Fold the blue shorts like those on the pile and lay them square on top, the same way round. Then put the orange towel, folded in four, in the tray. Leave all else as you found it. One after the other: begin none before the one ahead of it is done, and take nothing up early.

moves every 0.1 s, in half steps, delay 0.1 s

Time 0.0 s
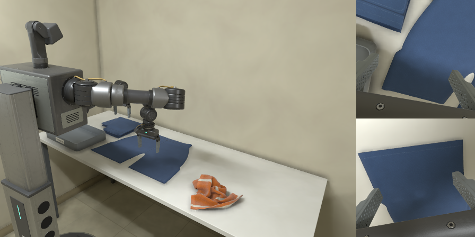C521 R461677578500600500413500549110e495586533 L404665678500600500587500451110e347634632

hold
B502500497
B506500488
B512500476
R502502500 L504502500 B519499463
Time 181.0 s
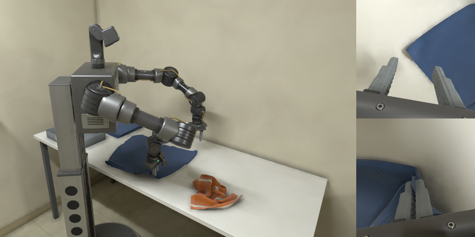C521 R472707561503597523444521420003e505615498 L533689635500600499404499474054e486587658

R500500500
hold
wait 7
L494508498
L488520498
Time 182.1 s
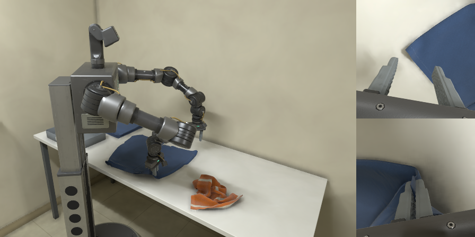C521 R472707561503597523444521420003e505615498 L533689635500600499404500474054e486587659

L484532497
L482540497500502500500
L482552497
L486558497
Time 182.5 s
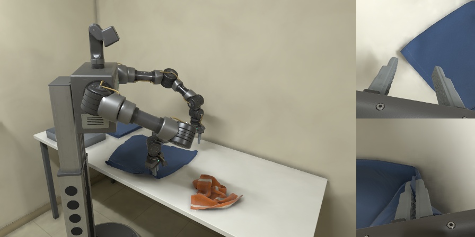C521 R472707561503597523444521420003e505615498 L530695634500600499403499474054e486591659

L492556498
L498548498
L500538500
L500528500
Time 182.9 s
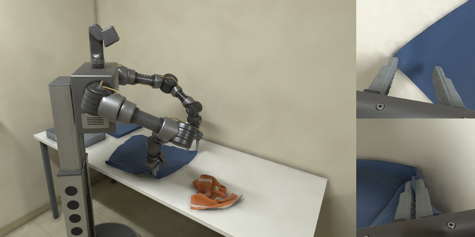C521 R472707561503597523444521420003e505615498 L528706634499600499403499474054e485599657

L500516500502500498500
hold
hold
hold
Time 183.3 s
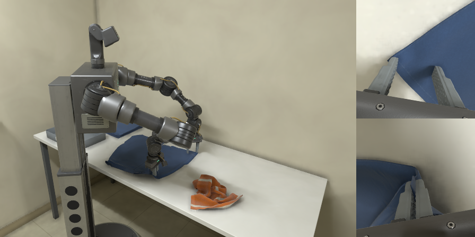C521 R472707561503597523444521420003e505615498 L528710634500600500403500475054e485602655

L500500500
L500506500
L500510500
L500510500
L500508500
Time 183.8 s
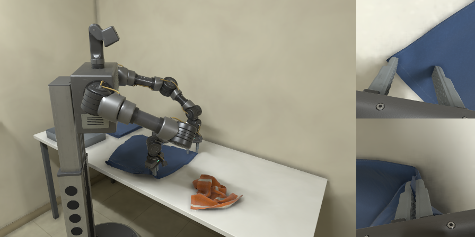C521 R472707561503597523444521420003e505615498 L528711634500600500403500475054e485603655

L500510500
L500510500
L498510500
L498508500
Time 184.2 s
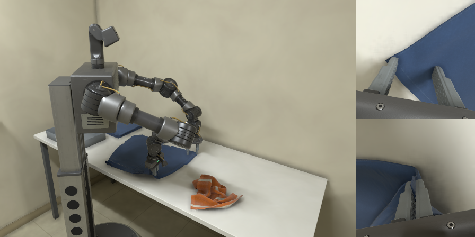C521 R472707561503597524444521420003e505615498 L529713634500600500403500475054e485605654

L500500500
hold
hold
hold
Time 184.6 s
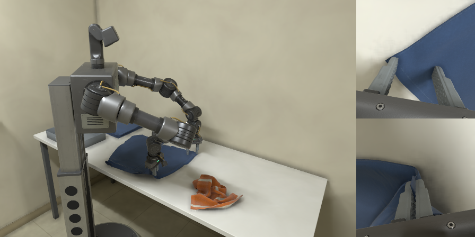C521 R472707561503597523444521420003e505615498 L529713634500600500403500475054e485604654

hold
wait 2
L498502500
L498504500498500500500
hold
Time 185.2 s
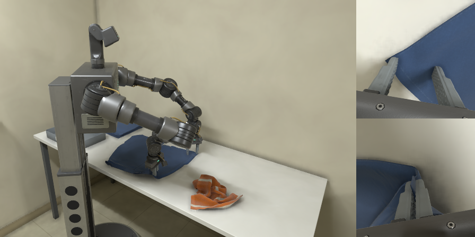C521 R472707561503597524444521420003e505615498 L528713634500600500403500475054e485604654

hold
L500506500
L498506500500500502494
L496504500
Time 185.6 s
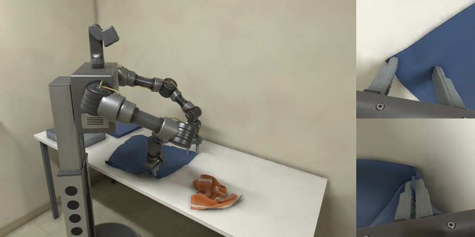C521 R472707561503597524444521420003e505615498 L528713634500600499403500475054e484605654

L494506498500500500490
L494506498
L492504498500500500495
L492504498
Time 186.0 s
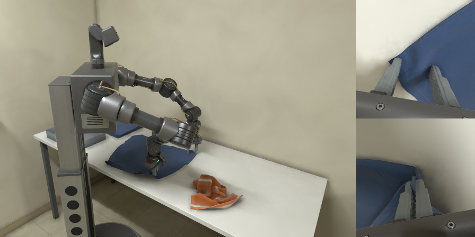C521 R472707561503597524444521420003e505615498 L527713634501600500403501475040e484604655

L492506498500500502496
hold
L492504498500500500495
L492506498
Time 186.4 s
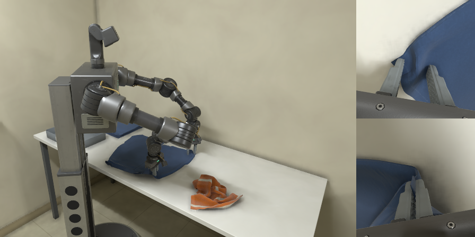C521 R472707561503597524444521420003e505615498 L527713634500600500403500475032e484604655

L492506500498500500495
L492504500498500502500
L492506500500500502495
L492506498
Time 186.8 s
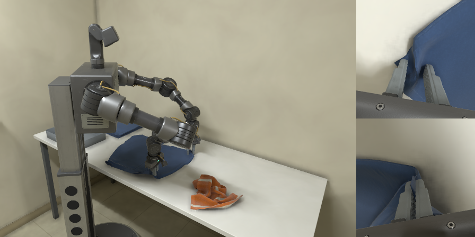C521 R472707561503597524444521420003e505615498 L525713633500600500403500475022e484604657

L492504498500500500495
L492504498
L494506498500500500496
L492506498
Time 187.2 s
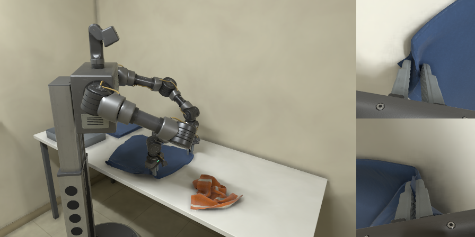C521 R472707561503597524444521420003e505615498 L524713633501600500403501475014e483604658

L492506498498500502493
L490504498498500502493
L490506498
hold
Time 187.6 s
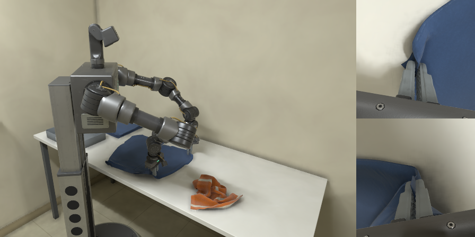C521 R472707561503597524444521420003e505615498 L523713633500600500403500475005e483604658

hold
hold
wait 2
R500498500496496500500 L500500500502500500500
R500496498492490500500 L502494500502502498500
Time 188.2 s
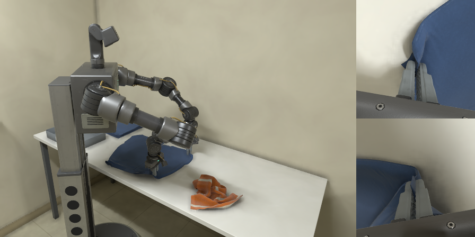C521 R472707561503597523445521419003e505615499 L523713633500600500403500475005e483604659

R498492498486484499500 L504484500502504494500
R496490496482480501500 L506474500504504492500
R494484496478476499500 L506464500504504490500
R492480494476474499500 L506456502506504490500
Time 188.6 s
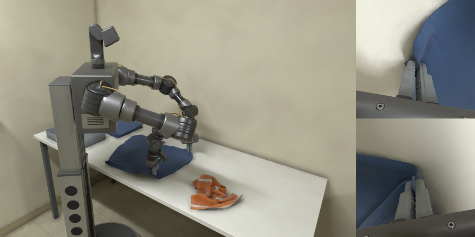C521 R471705560501599512457511411003e506610508 L524708632506600503403506478005e483600661

R492474496478470499500 L506450504508506488500
R490472496482468499500 L506444504509510484500
R488466498490466500500 L504436506511514482500
R484460497496464500500 L502428510515516479500e497438522
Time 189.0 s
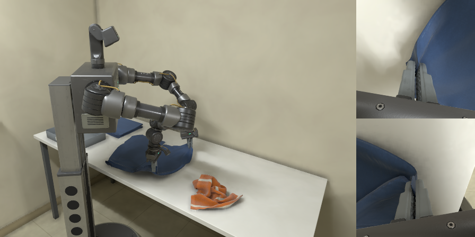C521 R469699560500600500478500403003e506604519 L525697634517598508403518485005e483591666

R480458499500464500500 L500426510515518479500
R480458503500464500500 L496428510515518479500
R478460507500462502500 L489434514517518481500
R478462511500462502500e497462530 L479440519519518483500
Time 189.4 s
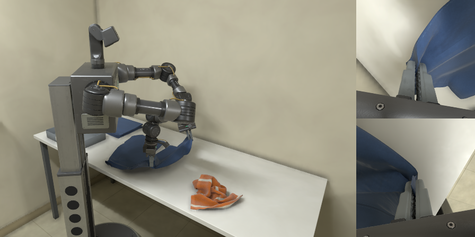C521 R465690560500600500504500400003e507597524 L524682636533593515406533500005e481580670

R477464513500464500500e492452542 L469446523519518485500
R473466513500464500500e490444548 L459448526517516485500
R473470513500466502500e488454544 L455452528517516485500e485474525
R473474513498470502500 L455460528515514487500
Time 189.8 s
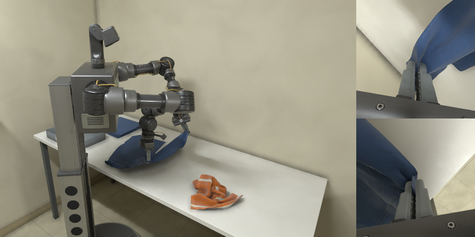C521 R461684563500600500526500404003e506589531 L518672640544587520410542514005e480574673

R477480513500476502500 L461472522512510490500
R484486507500482500500 L471480517508508492500
R494494502500490500500 L486490509
R498498500
